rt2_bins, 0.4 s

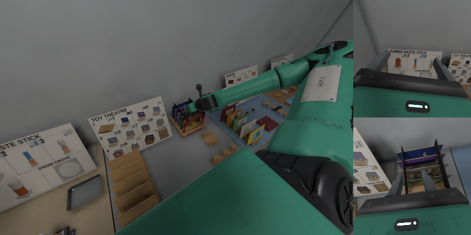R 571 -394 228, 73 -1 -69, -1 -100 0, 46. L 467 516 468, 95 -11 -29, -13 -99 -5, 110. Base. Head -30 46. Camera 124 -40 716, 60 -35 -72, -50 -86 0

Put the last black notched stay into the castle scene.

0 104 97 140 128 128 128 146 128 128 128 128 128 128 0 128 128 128 128 128
